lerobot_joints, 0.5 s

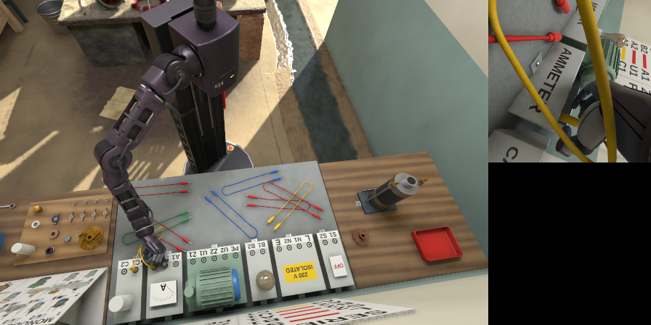R joints 21 72 -89 62 -76 -51 111, 374 -596 66, 51 -76 -40, 84 53 6, 18, tips 12 18 90, 14 61 92, 5 36 56, -8 36 49, -18 34 45. Torso joints 787. Base. Camera 624 -422 1026, -31 34 -89, 69 72 3
{"j1.pos": 20.6, "j2.pos": 71.6, "j3.pos": -89.5, "j4.pos": 62.2, "j5.pos": -76.3, "j6.pos": -51.1, "j7.pos": 111.1, "grip.pos": 22, "thumb_x.pos": 11.6, "thumb_y.pos": 18.4, "thumb_z.pos": 89.8, "index_x.pos": 13.7, "index_y.pos": 60.9, "index_z.pos": 91.6, "middle_x.pos": 5.4, "middle_y.pos": 36.4, "middle_z.pos": 56.0, "ring_x.pos": -8.2, "ring_y.pos": 35.6, "ring_z.pos": 49.2, "little_x.pos": -18.4, "little_y.pos": 34.3, "little_z.pos": 44.8, "t1.pos": 786.7, "forward.pos": 0.0, "left.pos": 0.0, "turn_left.pos": 0.0}

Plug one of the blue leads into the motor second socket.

{"j1.pos": 18.8, "j2.pos": 77.3, "j3.pos": -88.7, "j4.pos": 75.1, "j5.pos": -71.3, "j6.pos": -54.0, "j7.pos": 102.7, "grip.pos": 26, "thumb_x.pos": 12.6, "thumb_y.pos": 16.0, "thumb_z.pos": 90.5, "index_x.pos": 13.1, "index_y.pos": 63.0, "index_z.pos": 92.0, "middle_x.pos": 5.4, "middle_y.pos": 35.9, "middle_z.pos": 61.3, "ring_x.pos": -8.2, "ring_y.pos": 34.7, "ring_z.pos": 54.2, "little_x.pos": -18.1, "little_y.pos": 33.4, "little_z.pos": 48.2, "t1.pos": 786.8, "forward.pos": 0.0, "left.pos": 0.0, "turn_left.pos": 0.0}
